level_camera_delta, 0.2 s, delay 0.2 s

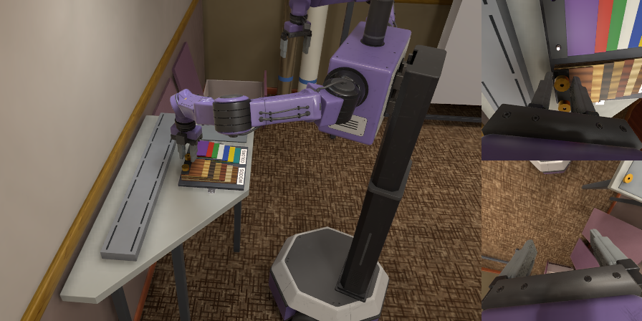R 233 678 1554, 0 100 0, -91 0 -42, 94. L -163 871 1106, 0 100 0, 94 0 -35, 33. Base. Camera 935, 1 63 78, 100 -2 0

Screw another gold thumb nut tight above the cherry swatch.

R500500500 L500499499500524500482 B500500500
